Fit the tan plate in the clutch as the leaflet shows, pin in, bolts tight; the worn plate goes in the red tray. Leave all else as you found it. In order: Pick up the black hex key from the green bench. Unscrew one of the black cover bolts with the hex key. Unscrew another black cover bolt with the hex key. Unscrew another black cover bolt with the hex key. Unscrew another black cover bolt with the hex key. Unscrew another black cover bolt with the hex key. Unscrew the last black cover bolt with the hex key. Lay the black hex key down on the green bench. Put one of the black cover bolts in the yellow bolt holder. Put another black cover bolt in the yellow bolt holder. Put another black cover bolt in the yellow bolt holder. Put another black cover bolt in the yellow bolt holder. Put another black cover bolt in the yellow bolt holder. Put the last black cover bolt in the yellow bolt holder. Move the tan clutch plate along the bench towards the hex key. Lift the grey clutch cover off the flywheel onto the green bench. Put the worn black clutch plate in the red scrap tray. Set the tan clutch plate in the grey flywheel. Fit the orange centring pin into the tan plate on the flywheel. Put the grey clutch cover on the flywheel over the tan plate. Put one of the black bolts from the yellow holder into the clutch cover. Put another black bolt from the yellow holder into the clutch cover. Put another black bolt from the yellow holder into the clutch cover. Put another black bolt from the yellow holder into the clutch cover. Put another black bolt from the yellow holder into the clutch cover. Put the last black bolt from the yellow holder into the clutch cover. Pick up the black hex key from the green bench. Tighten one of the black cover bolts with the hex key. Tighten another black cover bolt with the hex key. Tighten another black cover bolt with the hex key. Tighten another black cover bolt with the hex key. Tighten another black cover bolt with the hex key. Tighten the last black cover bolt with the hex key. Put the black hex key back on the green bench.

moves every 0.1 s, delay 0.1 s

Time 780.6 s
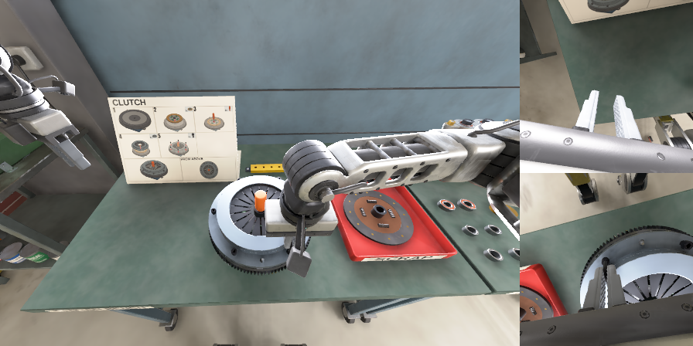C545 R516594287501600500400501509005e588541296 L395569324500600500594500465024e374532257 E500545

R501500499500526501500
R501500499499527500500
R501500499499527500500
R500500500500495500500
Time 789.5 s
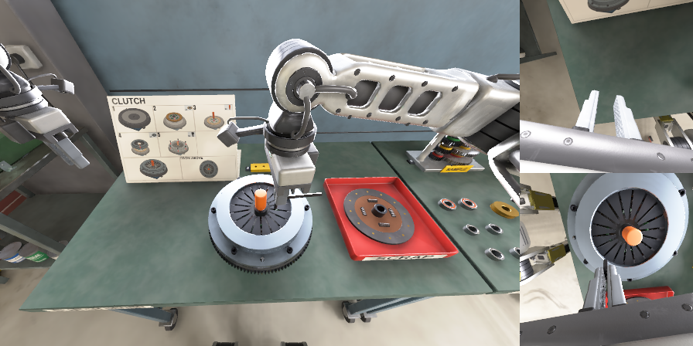C545 R507571305500600499468501595005e578528301 L395569324500600500594500465024e374532257 E500545

R472502544501448501500
R471501545501447501500
R472501544501448501500
R472500542501449501500
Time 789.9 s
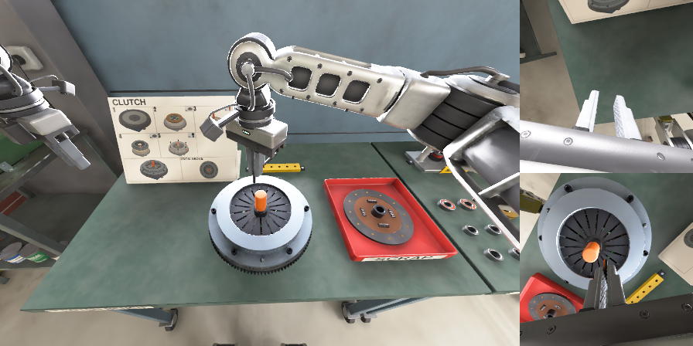C545 R495572324500600499411501545005e563529304 L395569324500600500594500465024e374532257 E500545

R473503539501451500500
R475508535501453500500
R481515527501460500500
R490522514501472501500
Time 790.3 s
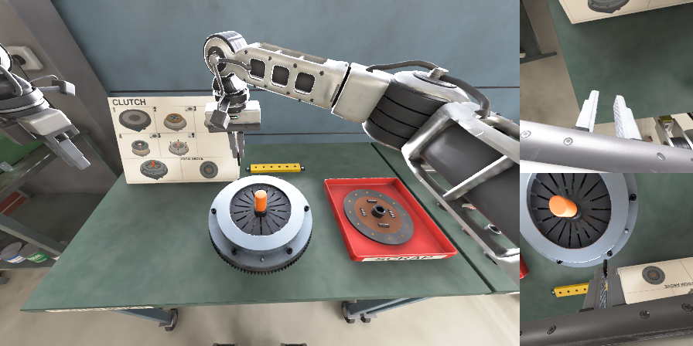C545 R485575339501600499402500478005e547528304 L395569324500600500594500465024e374532257 E500545

R497527504501481501500
R500527500501484500500
R499525499501486500500
R499522499500488500500
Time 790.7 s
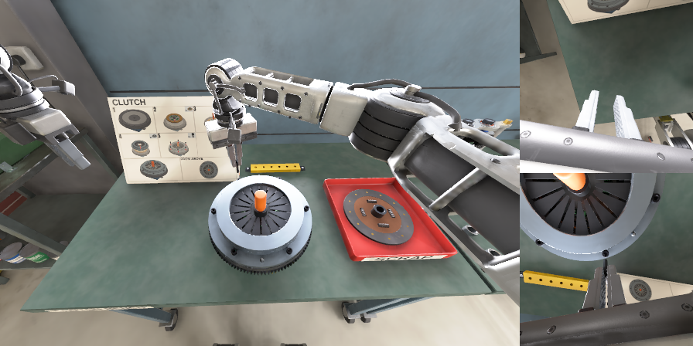C545 R484586340500600500411500454005e546534304 L395569324500600500594500465024e374532257 E500545

R500516500500492500500
R500507500500496500500
hold
hold
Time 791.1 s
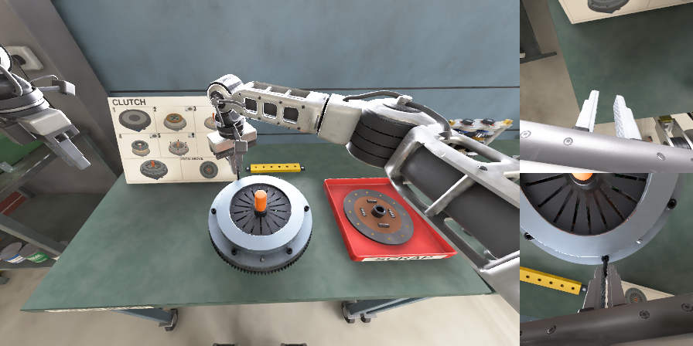C545 R484590340500600500415500447005e546536304 L395569324500600500594500465024e374532257 E500545

R500501500
hold
R500502500
R500501500500501500500
R500502500500503500500
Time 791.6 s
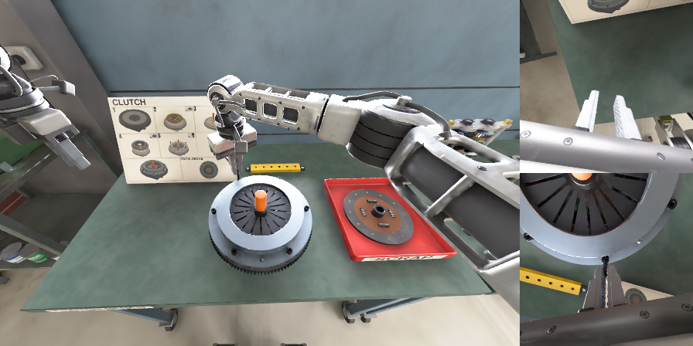C545 R484591340500600500415500447005e546536304 L395569324500600500594500465024e374532257 E500545

R500502500500506500500
R500502500500507500500
R500502500500507500500
R501502500500507500500
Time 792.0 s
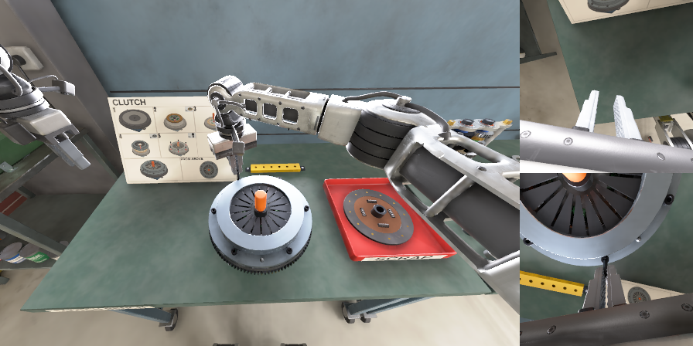C545 R484591340500600500411500454005e546536304 L395569324500600500594500465024e374532257 E500545

R501502500500507500500
R501503500500507500500
R501503500500507500500
R501503500500507500500
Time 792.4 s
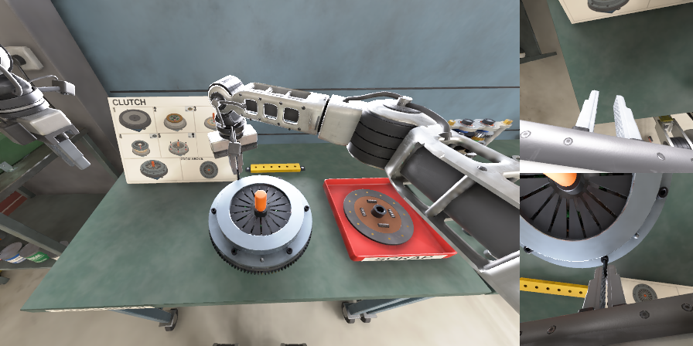C545 R484591340500600500407500464005e546536304 L395569324500600500594500465024e374532257 E500545

R501503500500506500500
R501504500500500500500
R500504500499495500500
R500504500499495500500
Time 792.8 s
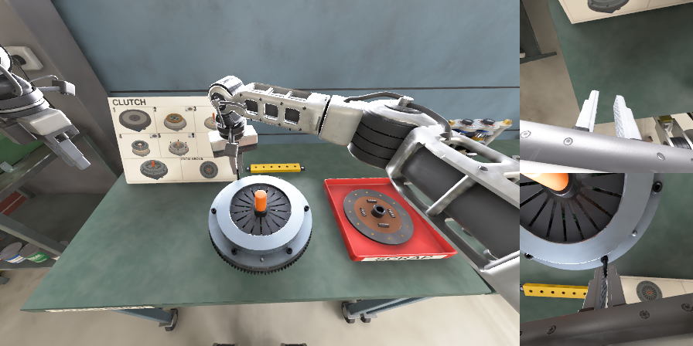C545 R484591340500600501406500467005e547536304 L395569324500600500594500465024e374532257 E500545

hold
hold
R501499500
R500496500500498500500
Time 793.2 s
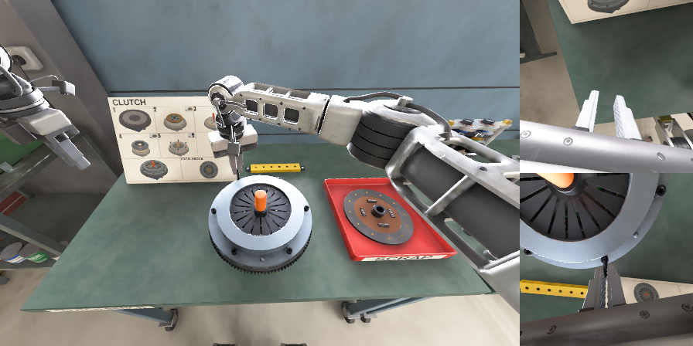C545 R484591339500600500407500464005e547536304 L395569324500600500594500465024e374532257 E500545

R499496500500487500500
R499500499500478500500
R500502500500484500500
R500501500500494500500
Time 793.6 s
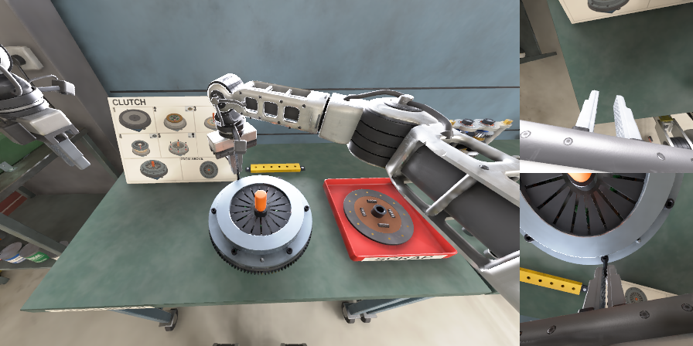C545 R484590339500600500417500444005e546536304 L395569324500600500594500465024e374532257 E500545

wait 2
R500500500
R500501500
R500502500
R500502500500501500500
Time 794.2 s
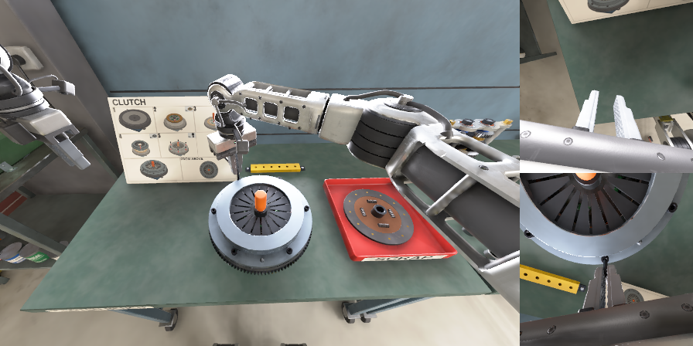C545 R484590339500600500417500444005e546536304 L395569324500600500594500465024e374532257 E500545

R500501500500506500500
R501501500500512500500
R501501500500514500500
R501501501500515500500
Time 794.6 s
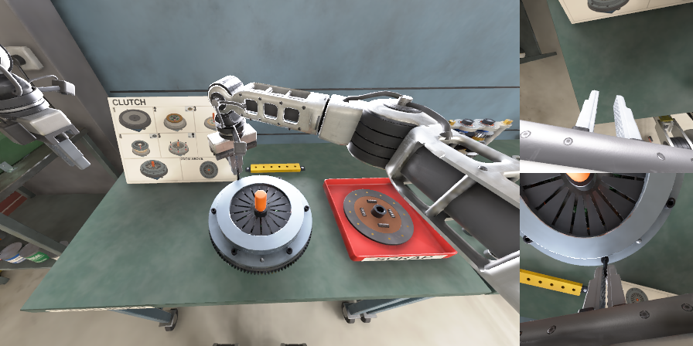C545 R484591339500600500411500454005e547536304 L395569324500600500594500465024e374532257 E500545

R501501501500515500500
R501501501500515500500
R501501500500515500500
R501502500500514500500
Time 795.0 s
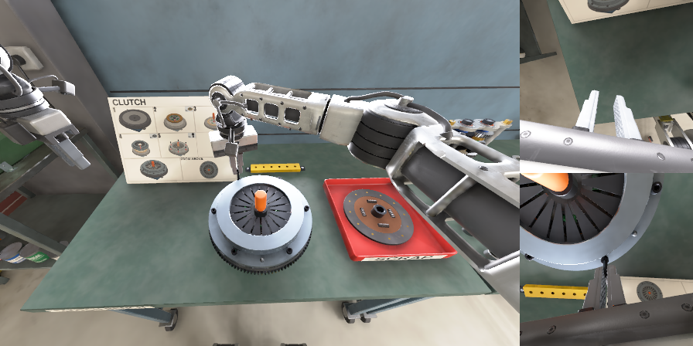C545 R484591340500600500403500475005e547536304 L395569324500600500594500465024e374532257 E500545

R501502501500510499500
R501502501500506499500
R501502501500505500500
R501502500500505500500
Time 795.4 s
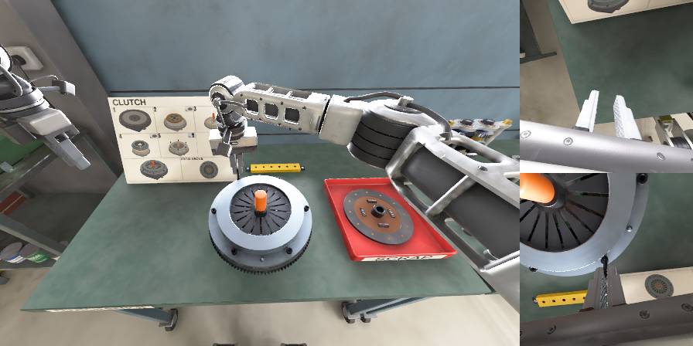C545 R484591340500600500401500488005e547536304 L395569324500600500594500465024e374532257 E500545

R501502500501505500500
R501502500500504499500
R501502501500504499500
R501502500500505500500
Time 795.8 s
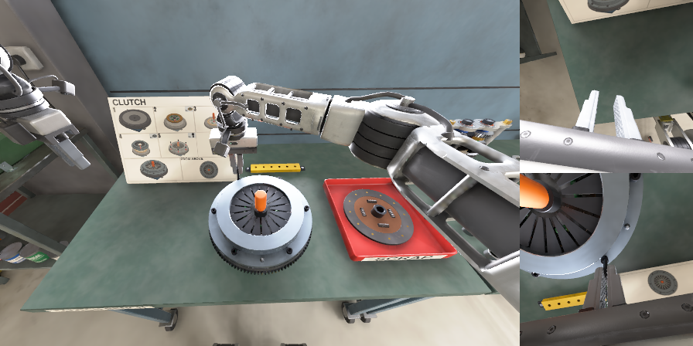C545 R485591340500600500400500497005e547536304 L395569324500600500594500465024e374532257 E500545

R501502500500505500500
R501502500500504500500
R501502500500504499500
R501502500500505499500
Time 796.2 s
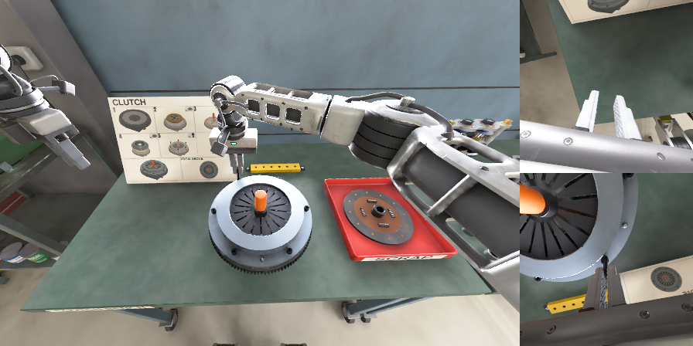C545 R485591340500600500400500504005e547536304 L395569324500600500594500465024e374532257 E500545

R501502500500509500500
R501502500500513500500
R501502500500514500500
R501502500500514499500
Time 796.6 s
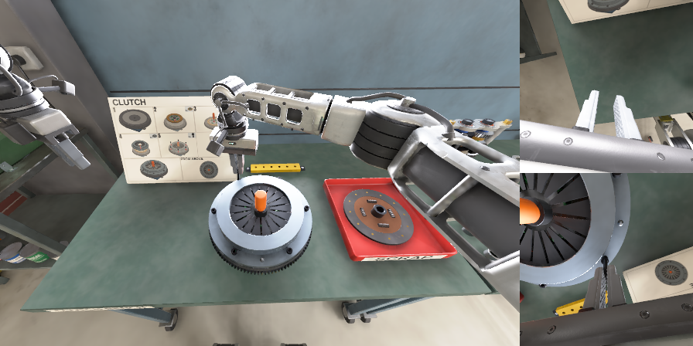C545 R485591340500600500402500520005e548537304 L395569324500600500594500465024e374532257 E500545

R502502500500514499500
R502502500500514500500
R501502500500511500500
R501502500500507499500
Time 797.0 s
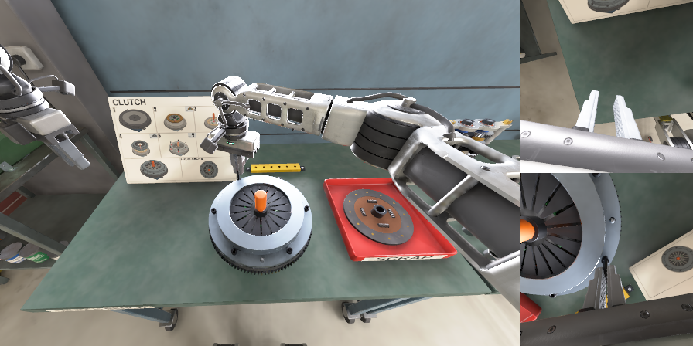C545 R485591339500600500408500538005e548537304 L395569324500600500594500465024e374532257 E500545

R501502500500505499500
R501502500500504500500
R501502501500504500500
R500500500500500500500
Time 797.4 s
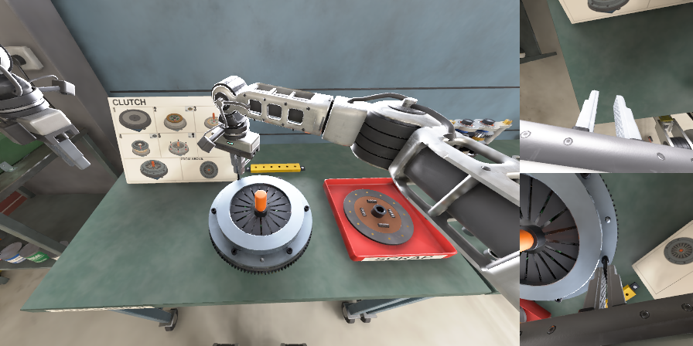C545 R486591339499600500412500547005e549537304 L395569324500600500594500465024e374532257 E500545

hold
hold
hold
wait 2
R500501501500498500500
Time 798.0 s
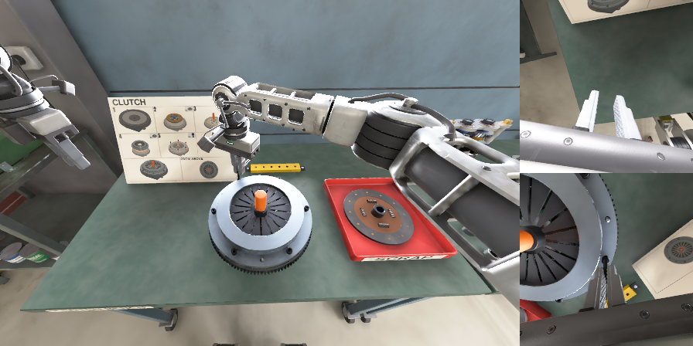C545 R486591339500600500412500547005e548537304 L395569324500600500594500465024e374532257 E500545

R500502501500497500500
R499503501500499500500
R499503500500502500500
R500503500
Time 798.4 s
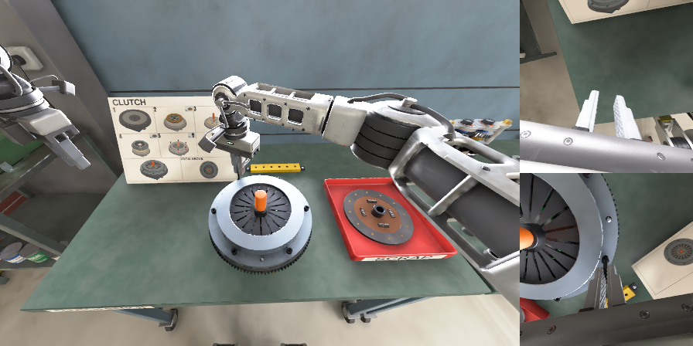C545 R486591340500600499411500545005e548537304 L395569324500600500594500465024e374532257 E500545

R500503500501501500500
hold
hold
R499499501
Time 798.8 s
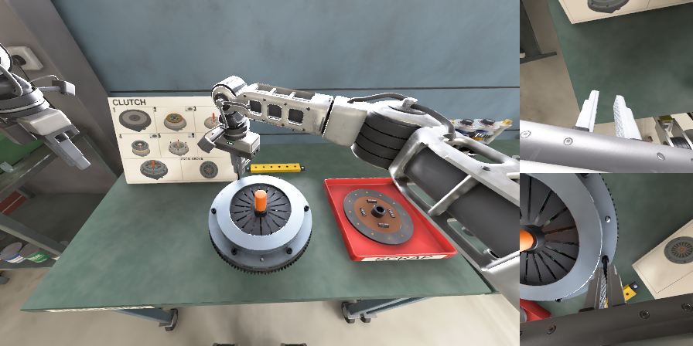C545 R486591339500600500412500547005e548537304 L395569324500600500594500465024e374532257 E500545

R499495501
R500496500500498500500
R500500499500496500500
R500502500500497500500
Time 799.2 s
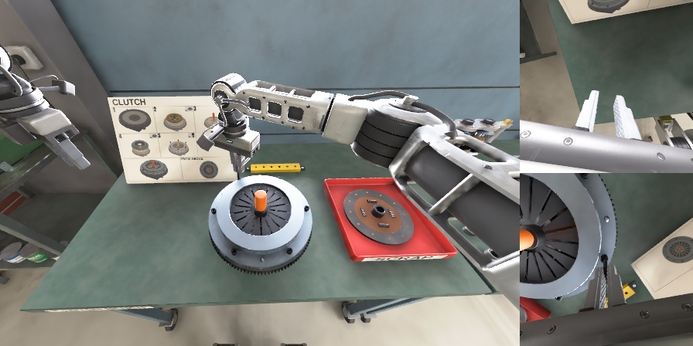C545 R485590340500600500411500546005e548536304 L395569324500600500594500465024e374532257 E500545

hold
hold
hold
R500501500
R500503500
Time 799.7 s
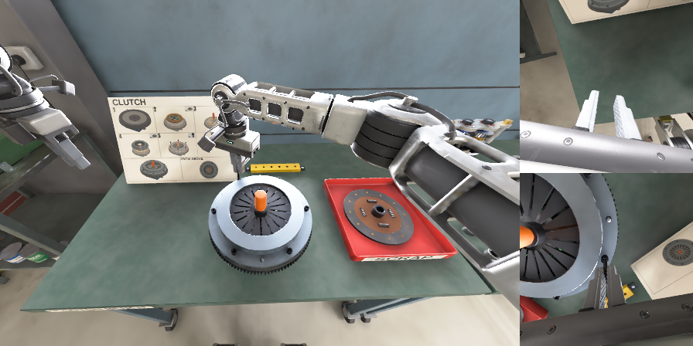C545 R485590340500600500410500543005e548536304 L395569324500600500594500465024e374532257 E500545

R501503499499506500500
R501502499499512500500
R501501500500515500500
R501501500500515500500
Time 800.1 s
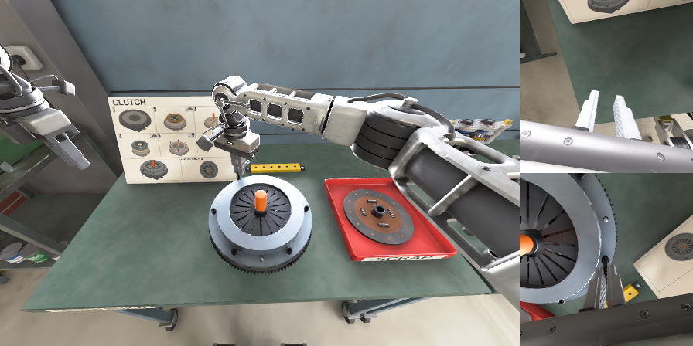C545 R486591339500600500417500556005e548537304 L395569324500600500594500465024e374532257 E500545

R501502500500515500500
R501502499500515500500
R501502499500515499500
R501502500500515499500
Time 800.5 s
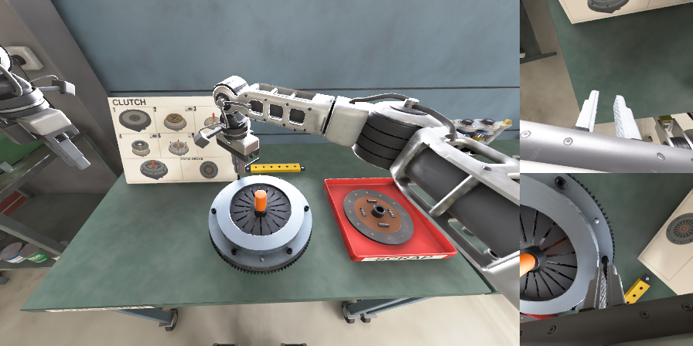C545 R486591339500600500432500573005e549537304 L395569324500600500594500465024e374532257 E500545

R501502500500515500500
R501502500500515500500
R501502500500515500500
R501502500500515500500
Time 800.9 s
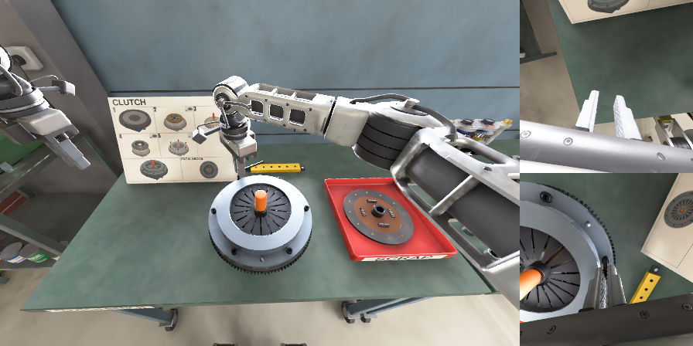C545 R486591339500600500447500585005e549537304 L395569324500600500594500465024e374532257 E500545

R501502500500515500500
R501502500500515499500
R501502499500515499500
R501502499500515500500
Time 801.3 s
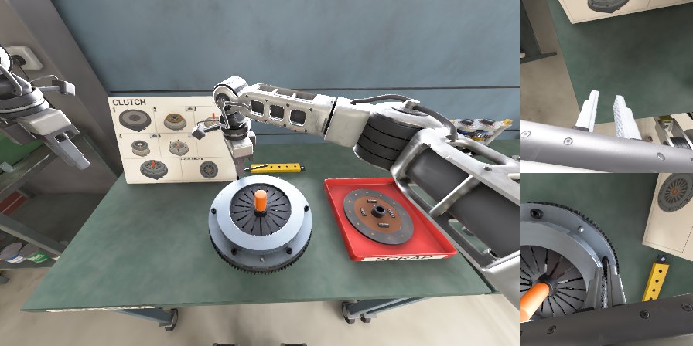C545 R486591338500600500470500595005e550537304 L395569324500600500594500465024e374532257 E500545

R502502499500515500500
R501502500500515499500
R501502500500515499500
R501502499500515500500
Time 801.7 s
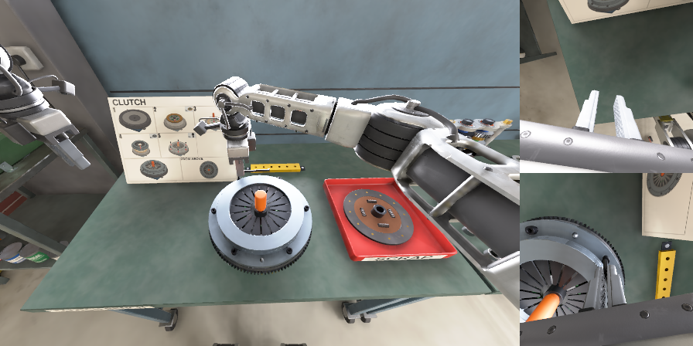C545 R486591338500600500490500599005e550538304 L395569324500600500594500465024e374532257 E500545

R501502499500515500500
R500502499500515500500
R500502499500515500500
R500502499500514500500
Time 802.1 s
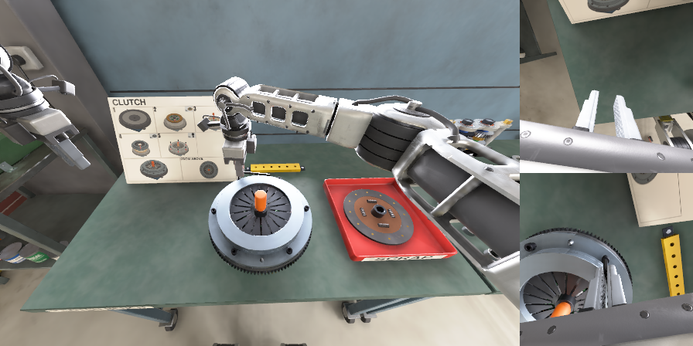C545 R487591338499600500515500599005e551538304 L395569324500600500594500465024e374532257 E500545

R500502499499514500500
R500502499499513500500
R500503499500505499500
R500503500500497499500
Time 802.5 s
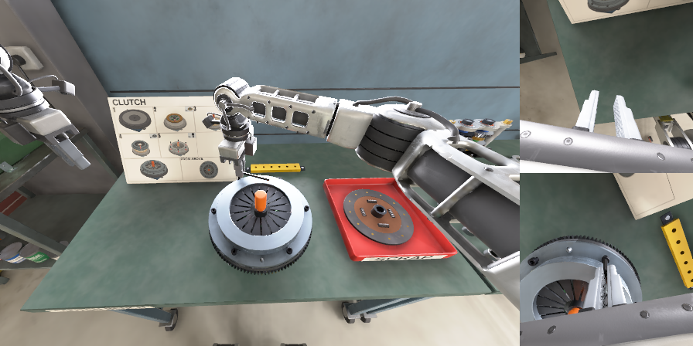C545 R486591337500600500530500595005e551538304 L395569324500600500594500465024e374532257 E500545

R500503500500496500500
hold
R500503500499499500500
hold
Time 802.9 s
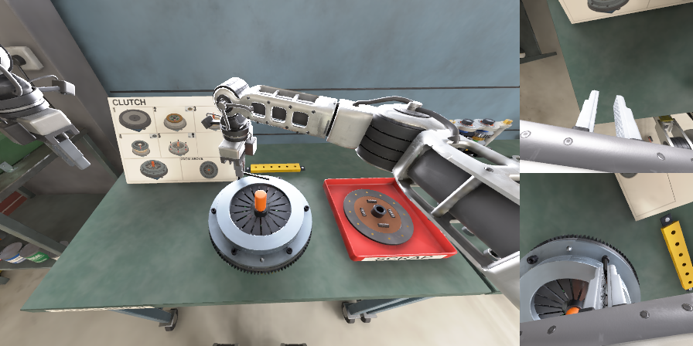C545 R486591338499600500527500596005e550538304 L395569324500600500594500465024e374532257 E500545

hold
R500501499
R500499499
R500498499
hold
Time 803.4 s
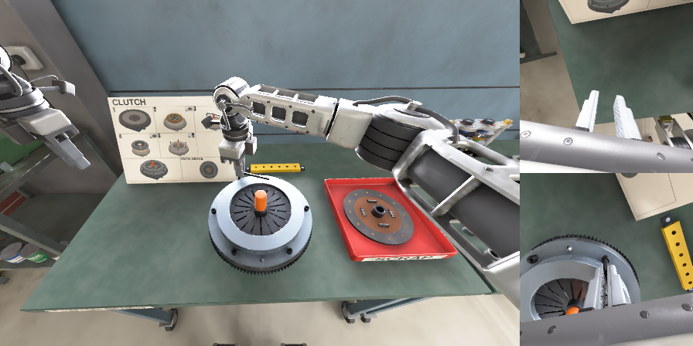C545 R487591337500600500527500596005e551538304 L395569324500600500594500465024e374532257 E500545

hold
hold
R500501501
R500502500501501500500
R500502500501506500500
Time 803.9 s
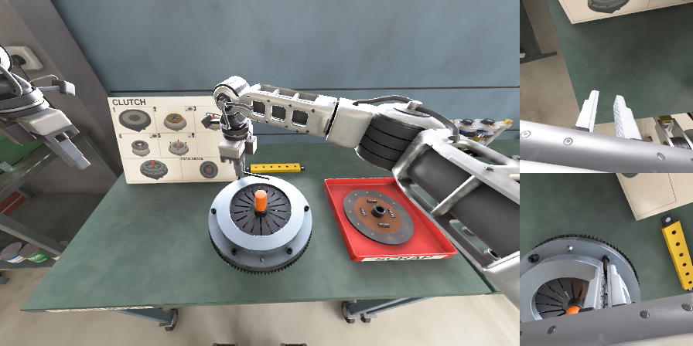C545 R487591337500600500527500596005e550538304 L395569324500600500594500465024e374532257 E500545

R500502499500512500500
R500502499499515500500
R500501499499515500500
R500501499500514499500
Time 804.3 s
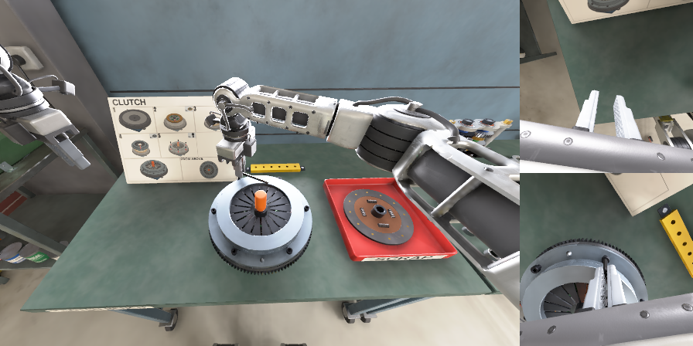C545 R486591337499600500543500590005e551538304 L395569324500600500594500465024e374532257 E500545

R500501499500514499500
R500501499500511500500
R500501499499507500500
R500500500500499500500
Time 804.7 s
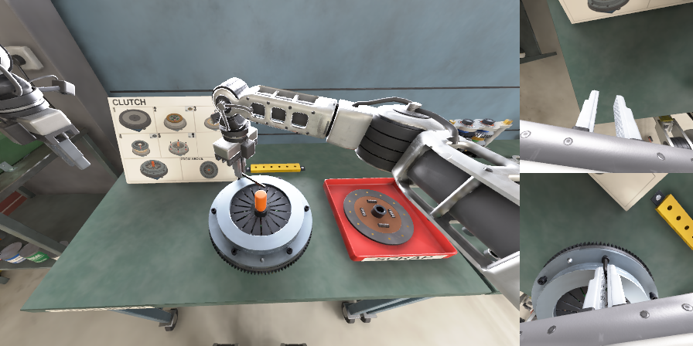C545 R486591337500600500560500580005e551538304 L395569324500600500594500465024e374532257 E500545

hold
hold
hold
hold
R500501500499498500500
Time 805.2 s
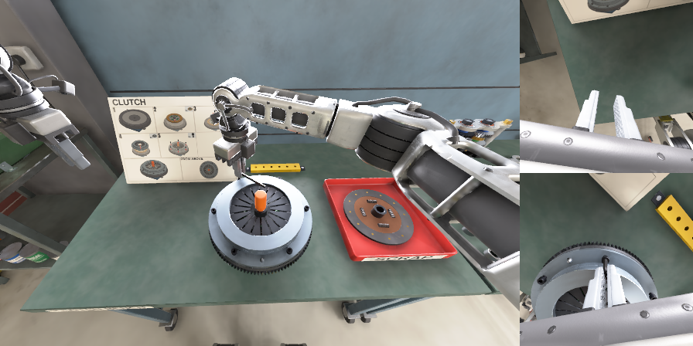C545 R486591337500600501557500582005e551538304 L395569324500600500594500465024e374532257 E500545

R500503500499496499500
R500503499499499499500
R500503499500503500500
hold
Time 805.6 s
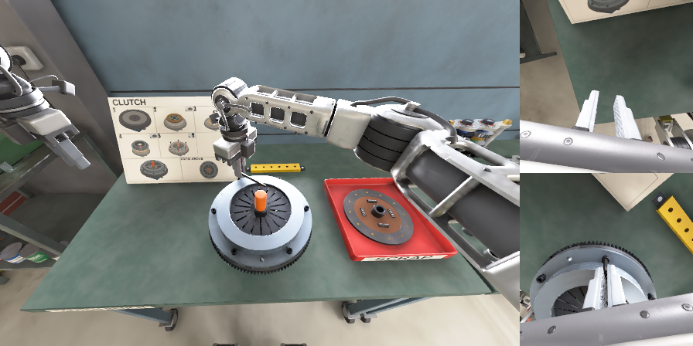C545 R486591337500600500557500582005e550538304 L395569324500600500594500465024e374532257 E500545

hold
R501501499
R501499499
hold
R500501499499501499500
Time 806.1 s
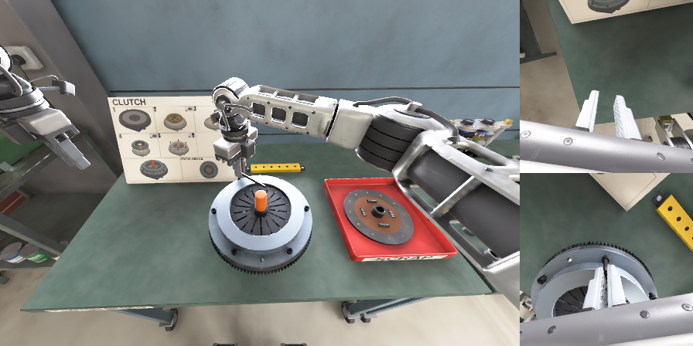C545 R487591337500600500557500582005e551538304 L395569324500600500594500465024e374532257 E500545

R499501500500506500500
R499502500500512500500
R500502500500515500500
R499502499500515500500
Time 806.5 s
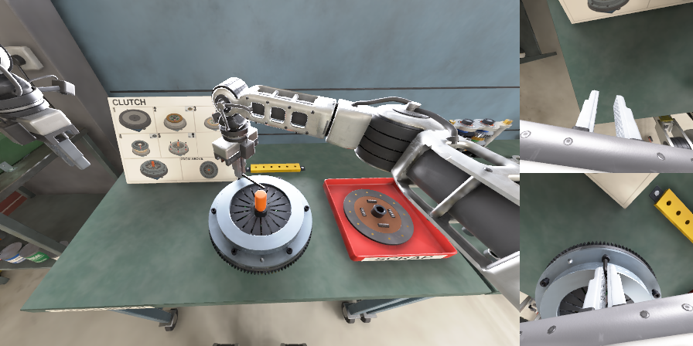C545 R486591337500600500565500576005e550538304 L395569324500600500594500465024e374532257 E500545

R499502499500515500500
R499502499500515500500
R499502499499514500500
R499502499499514500500
